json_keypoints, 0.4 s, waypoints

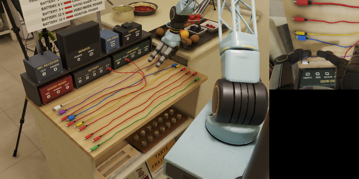R 596 -540 65, 16 3 -99, 16 98 6, 15, tips 0 -20 158, 30 125 157, 0 18 160, -30 125 157. Camera -56 687 832, 48 -65 -59, -81 -59 0
{"arm": {"points": [576.8, -543.6, 183.3, 593.3, -556.8, 63.9, 599.0, -522.7, 65.9], "thumb": [0.0, -20.1, 157.7], "index": [30.3, 124.9, 156.6], "middle": [0.0, 17.8, 160.1], "ring": [-30.3, 125.0, 156.5]}}

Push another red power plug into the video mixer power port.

{"arm": {"points": [587.1, -545.6, 197.6, 603.5, -558.8, 78.2, 609.3, -524.3, 80.3], "thumb": [0.0, -20.3, 157.6], "index": [30.3, 125.0, 156.5], "middle": [0.0, 18.0, 159.7], "ring": [-30.3, 125.1, 156.5]}}
